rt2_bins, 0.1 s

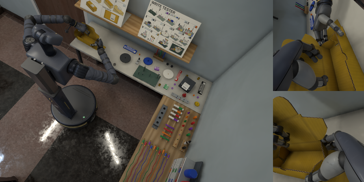R 541 -10 842, 7 88 -47, 100 -9 -1, 88, tips 16 -1 126, 20 104 125, 5 101 126, -12 98 121, -28 97 106. L 555 93 899, 37 -7 -93, -11 99 -12, 42, tips 16 -18 124, 24 -76 125, 6 -75 125, -10 -41 66, -22 -39 60. Base. Camera -424 -790 2324, 42 9 -90, 44 -89 12

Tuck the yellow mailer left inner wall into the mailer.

0 128 128 128 128 128 128 60 128 128 128 128 128 128 128 128 128 128 128 128 128 128 128 137 127 132 127 121 131 142 128 128 128 128 128 128 128 128 128 128 128 128 128 128 128 128 128 128
